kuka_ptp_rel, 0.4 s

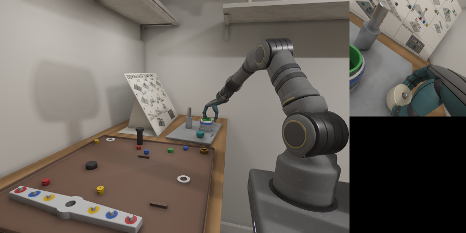R joints 61 35 -9 82 45 41 -68, 341 -475 45, 0 -1 -100, 88 -47 1, 41, tips 12 11 105, 20 64 105, 6 64 106. Torso joints 475. Base. Camera 260 514 283, 26 -94 -23, -96 -27 3

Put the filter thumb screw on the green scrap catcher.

PTP_REL {A1 -5.60, A2 -14.38, A3 -1.66, A4 12.27, A5 -4.73, A6 -0.46, A7 6.13}
GRIP(52.5)
SET_thumb({thumb_x 0.0, thumb_y -3.7, thumb_z 0.0})
SET_index({index_x 0.0, index_y 5.5, index_z 0.0})
SET_middle({middle_x 0.0, middle_y 6.1, middle_z 0.0})
